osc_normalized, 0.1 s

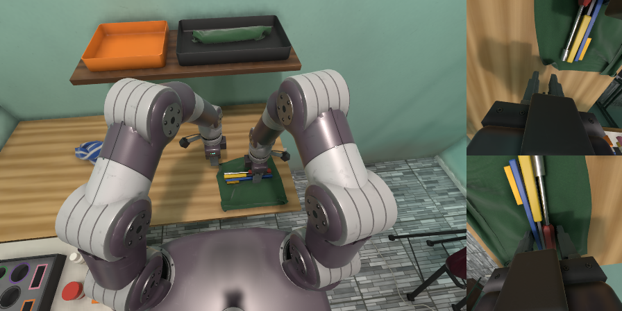R 378 -128 775, 0 0 -100, 100 0 0, 50. L 427 22 823, 0 1 -100, -100 0 0, 23. Base. Head -6 56. Camera 13 -7 1460, 55 -5 -83, -10 -100 0

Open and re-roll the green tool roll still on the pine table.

[0.000, 0.000, 0.057, 0.000, 0.000, 0.000, -0.05, 0.000, 0.000, 0.000, 0.000, 0.000, 0.000, 0.51, 0.000, 0.000, 0.000, 0.000, 0.000]
